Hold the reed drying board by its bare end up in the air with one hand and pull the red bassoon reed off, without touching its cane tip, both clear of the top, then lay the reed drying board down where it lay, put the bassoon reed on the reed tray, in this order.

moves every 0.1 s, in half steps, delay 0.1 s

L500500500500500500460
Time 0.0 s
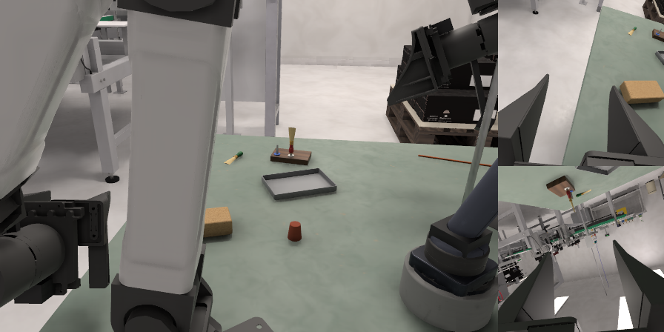C525 R558547424415545528462485409075 L440561359496537593600505502075

R497504503 L508498506501506507460
R491508506500498497500 L518494513501514518463
R480518514501498493500 L534486528501528535500
R470526524503496489500 L548478543502542557500
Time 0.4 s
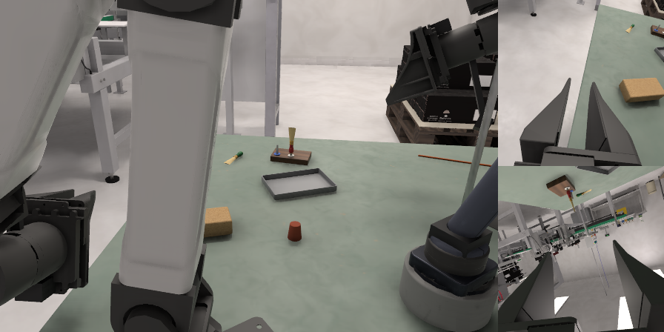C525 R557548425415546527463485408075 L442561360499537593599511497025

R459532532503494486500 L556474551502552571500
R453534538504494484500 L556472551504556578500
R447532541504492484500 L556472554501558581500
R443528545506492486500 L558472556501558581500
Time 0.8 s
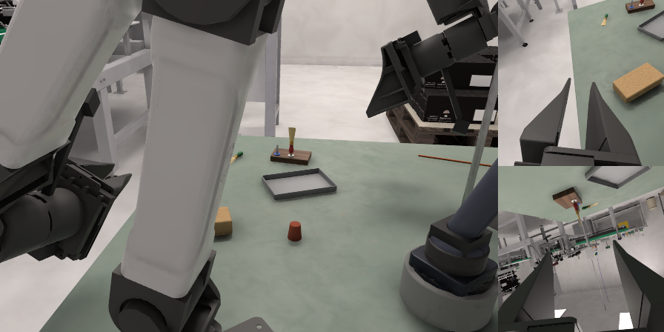C525 R549556431420555524465490407075 L455555371517537591576554464025

R442528546507492484500 L558472556501558581500
R443528545509492486500 L558474556502556582500
R446528539507492487500 L558476556504556581500
R450530535506492489500 L558474553505556579500
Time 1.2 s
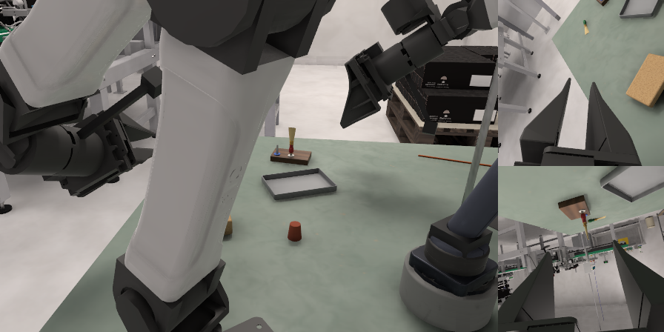C525 R540562438425562523468495406075 L465551380528546584531579447025

R456534527504492490500 L558474556511556579500
R463538520504494493500 L558476558521554575500
R470538513506496494500 L560486558529554569500
R472534508504498496500 L562492560536554565500
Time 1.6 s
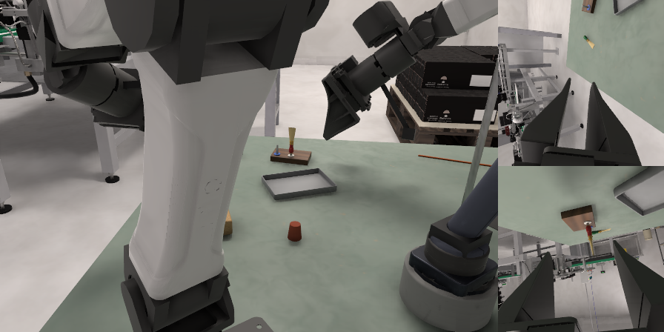C525 R534569442428567520471498404075 L477547391532552579472585455025

R477528506503498497500 L565492560541554564500
R486524506503498497500 L568488563545556565500
R490514504 L568488563545556565500
L568484563546558567500
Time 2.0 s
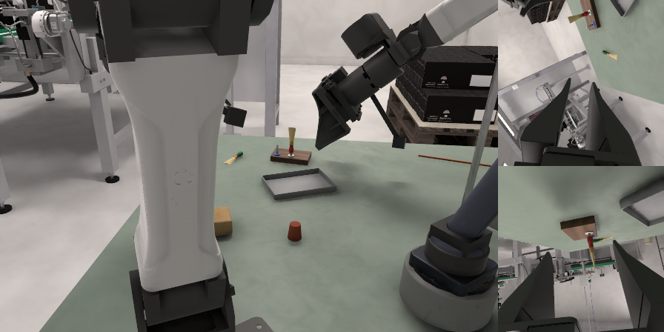C525 R531574443430568521472500404075 L490546401540546579430571493025

L566484561546556567500
L563484558546554564500
L556488551538548555500
L545490540529538544500
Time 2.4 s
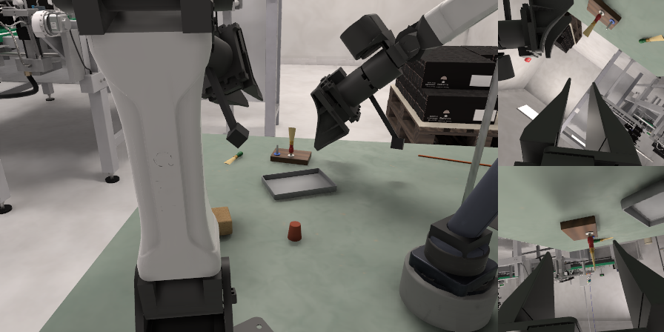C525 R531574443429568521472500404075 L502544412549542576414534537025

L528494526518524527500
L514500511508512514500
hold
hold
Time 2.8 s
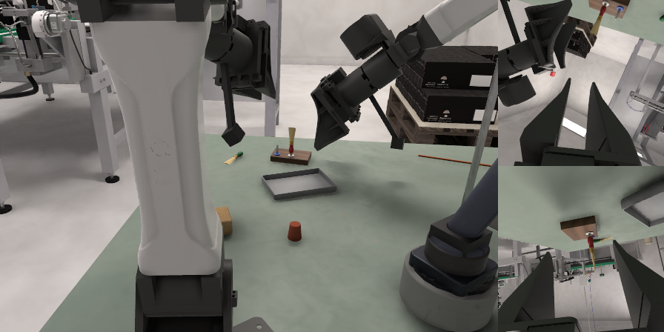C525 R531574443429568521472500404075 L507541417553539575416516552025

R496506501
R490514504500498500500 L501512496494502506500
R483522506500496500500
R472534508500492503500
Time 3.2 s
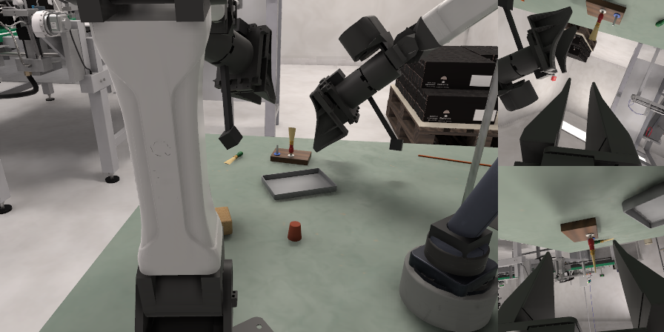C525 R530576443429568520472500404075 L507542417553540575416516551025

R465540513500492503500
R465538513500492503500
R469528514 L499506501
R472516508501496504500
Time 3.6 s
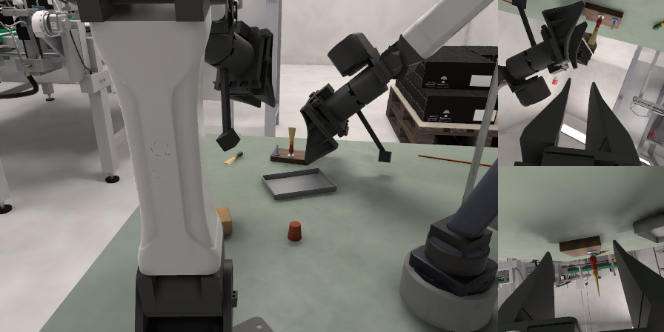C525 R526583445429568517475498403075 L507542416553540574416517551025

R476508507
hold
hold
hold
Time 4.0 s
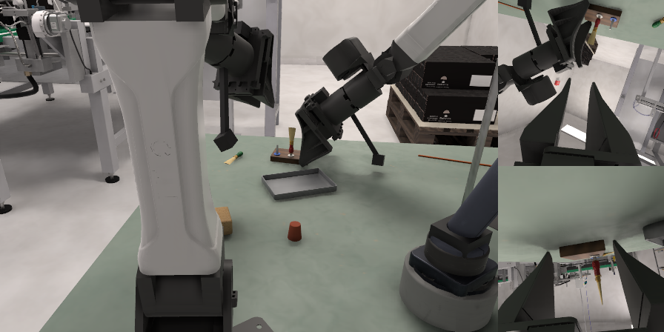C525 R524585446428567517475499403075 L507542416553540574416516552025

R490502499500496503460
R490502499500496503460
R490504499500498500460
R493506499500498500460
R496502499500498500490
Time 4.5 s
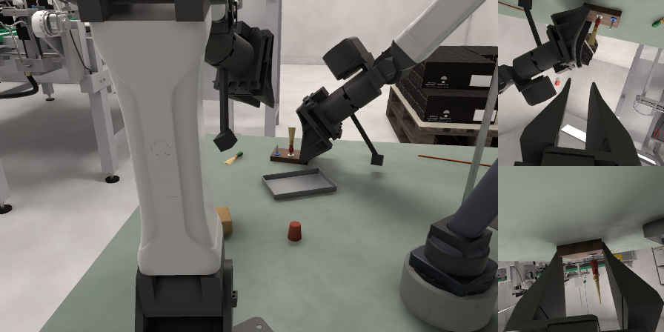C525 R523584446427567517476499403049 L507542416553540574416516552025

R497494497500498500490
R499480496497500500490
R504460490490500501500 L506508509
R506436480482502504500 L511512517
R506416472472502508500 L521518530499500501500
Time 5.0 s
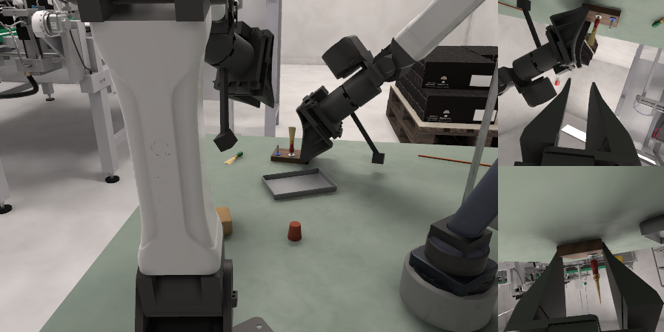C525 R524583445428568515476496403049 L507542417553541574416516552025

R507408470465504510500 L527518541
R510408468462506510500 L532516550
R512414466460506508500 L532514550
R510428470466504508500 L527508541
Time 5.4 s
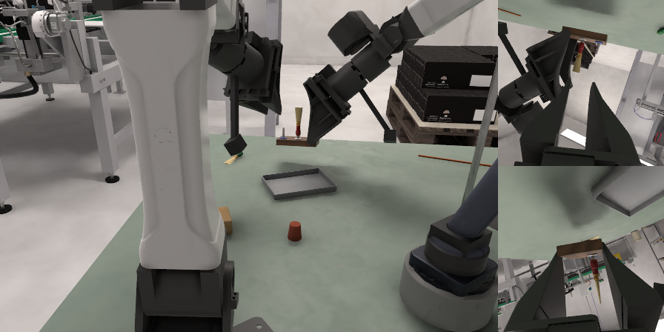C525 R527569438427568500473472408049 L512547423553542573416516552025

R506442480476504507500 L520506531
R501460490 L513502521
R497470497496502507500
hold
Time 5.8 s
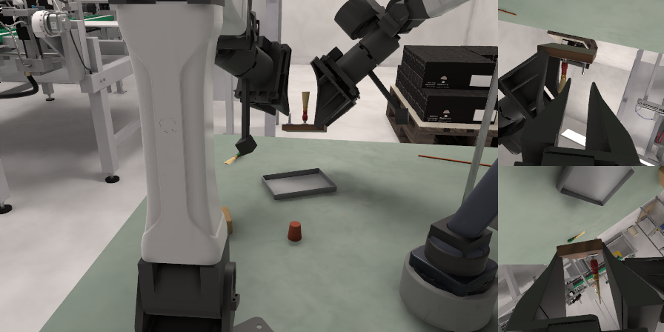C525 R529563434426567492472459413049 L515549427553542573416516552025

hold
L510498510501498496500
R496482504 L518500510504498493500
L530500510506496489500
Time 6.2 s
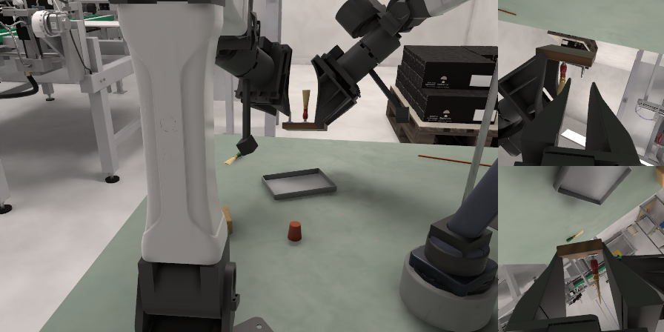C525 R529562434426567492472458414049 L515549427553542573416516552025

L538506504506496486500
L541518504503496486500
L538524504501498490500
L531524512500498494500
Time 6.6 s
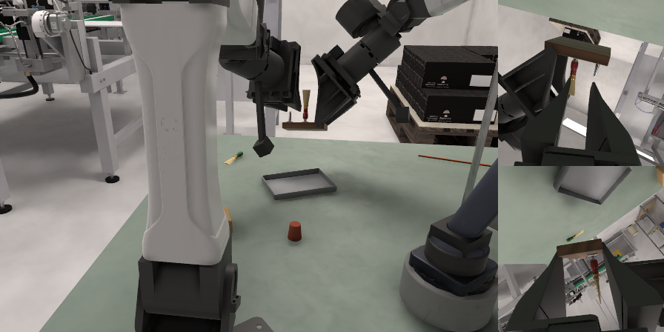C525 R529562434426567492472458414049 L522548429555533576417520551025

L525522514499498496500
L520522517
L520518520
L517508520
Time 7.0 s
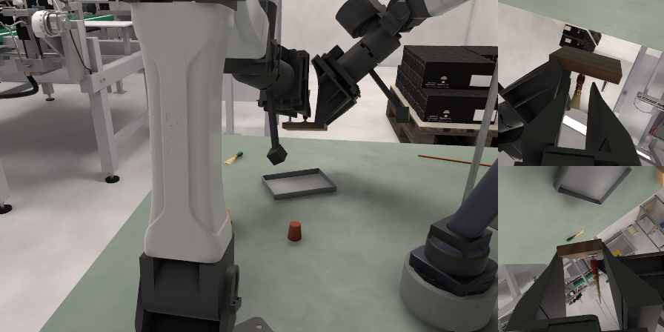C525 R529562434426567492472458414049 L526552431555532577417523550025

L514498520
L508494514
hold
hold
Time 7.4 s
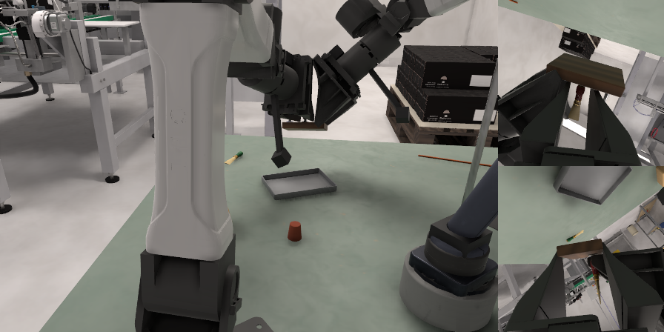C525 R529562434426567492472458414049 L528553433555533577417523550025

L506496509501500499493
L504496507500500500500
L504498507499500499493
L504500504497498500500
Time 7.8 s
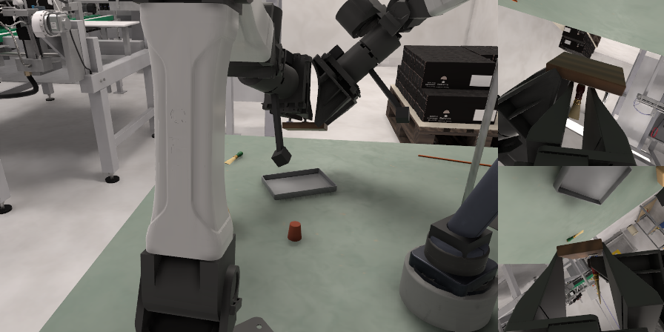C525 R529562434426567492472458414049 L528552433555532577417523550012

L506502503497500500496
hold
L503502503497500500497
hold
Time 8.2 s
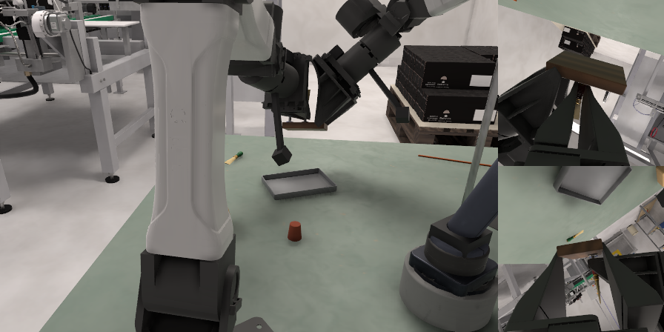C525 R529562434426566492472458414049 L528552433555533577417523550009

hold
R504504493497500497500 L503480509507500499500
R511522486494500491500 L500460514514498497500
R516528485492500489500 L501448516518500496500
R520532480490500487500 L503440520521500496500
R523536478489500486500 L501432521525500494500
R526540475489500483500 L500424525527498493500
R527542473487500482500 L496414530530498493500
R530544470486500480500 L493408532533498493500
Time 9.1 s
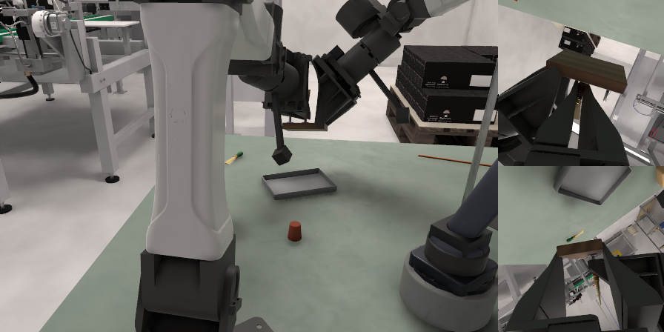C525 R529563433426567491472458414049 L527552434555532577416523550009

R533548468485500479500 L490400535537498492500
R537550466485498476500 L486392540540496492500
R538548465485498476500 L480388542540496492500
R533538470487498482500 L479406532533494493500
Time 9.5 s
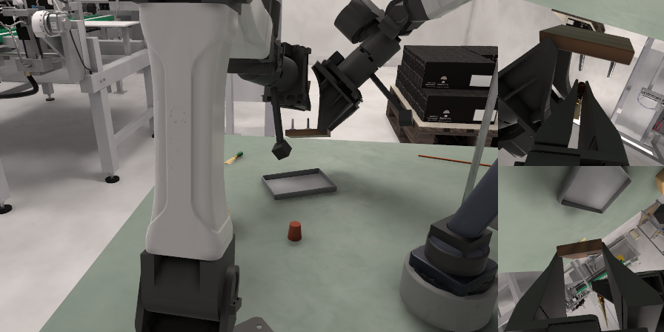C525 R531566431430571488470457415049 L526546436556524579417520552009

R518524482492500489500 L487438515
R507512493
L497472503507500499500
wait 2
R499512501504498499500 L494478491504504507500
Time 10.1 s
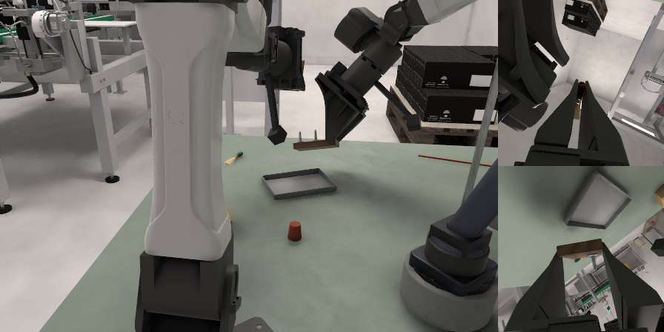C525 R534569429434574485468455417049 L524539439555517582417517552009

R494518508513498499500 L490482476501508516500
R486526523524496502500 L483488455498514530500
R479534532531494503500 L476492436496518541500
R473536541537492506500 L471494425493522549500
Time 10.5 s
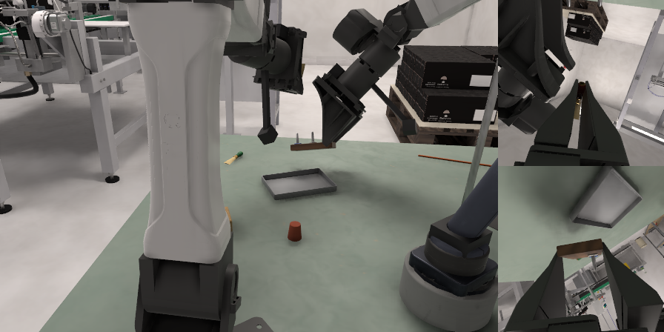C525 R532572432433574492469463412049 L522540433557526578418508557009

R470536544541492507500 L467496418491524554500
R469536545541492507500 L465498416493526555500
R469536542540494506500 L465502419493526555500
R474538534534494506500 L472512432493526555500
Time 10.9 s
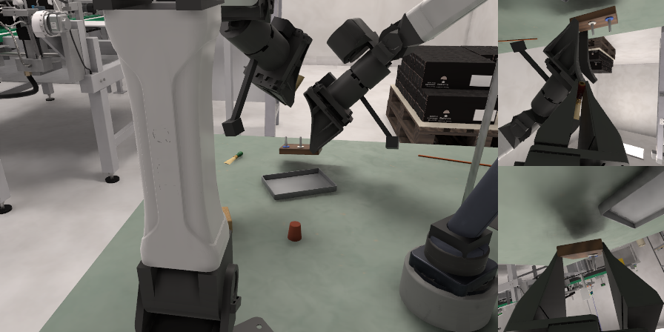C525 R527577440430571507474485405049 L517543418555552566429486569009

R481538524525494503500 L486524449491526554500
R490536513516496502500 L497538472491526554500
R494532506 L503548492493524555500
R497526500 L507562504493524555500
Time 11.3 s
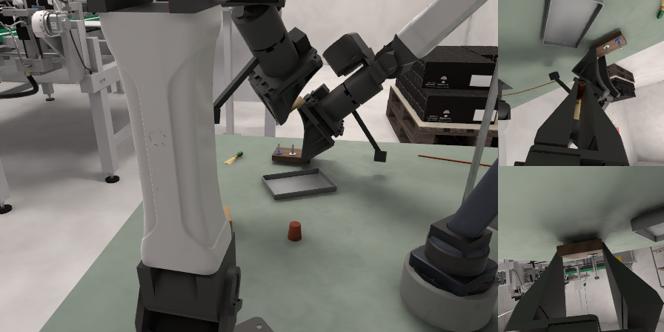C525 R524583444429568516476498403049 L514549409543573554449470581009

R499522499 L508570506490526555500
L508570506488524554500
L507562507490524552500
L506548506491520542500
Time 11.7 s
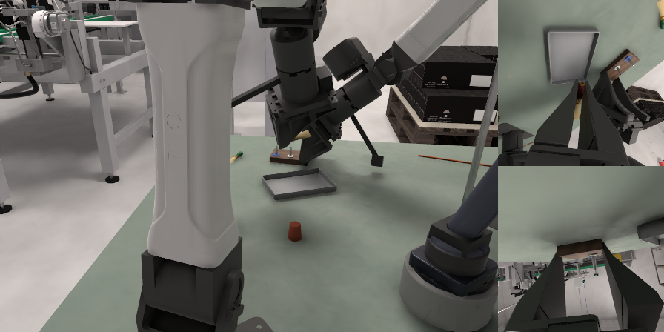C525 R523584445427566517476499403049 L516564410520588543477462590009

L504532504494514531500
L503518503497508517500
hold
L503504503499502504500
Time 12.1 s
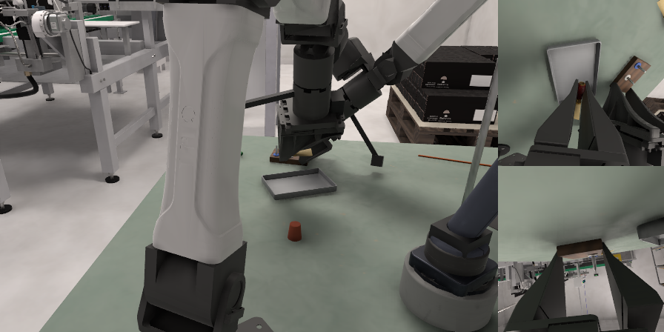C525 R523584445427566517476499403049 L516568410511591540487462591009

hold
hold
R507518493499498496526
hold
